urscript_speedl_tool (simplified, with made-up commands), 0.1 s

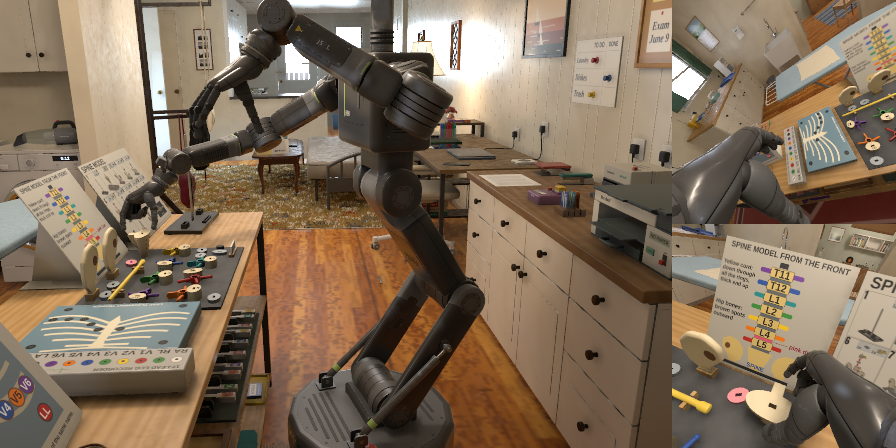R -586 438 1566, 2 91 -42, -100 0 -4, 48, tips 15 3 125, 15 90 126, 6 44 74, -10 40 66, -21 39 60. L -207 112 1071, 0 100 -1, 95 0 31, 96, tips 15 12 123, 21 -106 124, 4 -106 125, -13 -107 122, -28 -104 102. Base. Camera 1297, 0 27 96, 100 2 0

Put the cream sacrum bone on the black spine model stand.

right: speedl(in_tool([-0.009, 0.001, 0.052, 0.00, 0.00, 0.00]), a=5)
right: rq_move(129)
right: set_thumb([0.000, 0.010, 0.000])
right: set_index([0.000, -0.022, 0.000])
right: set_middle([0.000, 0.000, 0.000])
right: set_ring([0.000, 0.000, 0.000])
right: set_little([0.000, 0.000, 0.000])
left: speedl(in_tool([0.000, 0.000, 0.000, 0.00, 0.00, 0.00]), a=5)
left: rq_move(0)
left: set_thumb([0.000, 0.000, 0.000])
left: set_index([0.000, 0.000, 0.000])
left: set_middle([0.000, 0.000, 0.000])
left: set_ring([0.000, 0.000, 0.000])
left: set_little([0.000, 0.000, 0.000])
set_base([0.000, 0.000, 0.00])
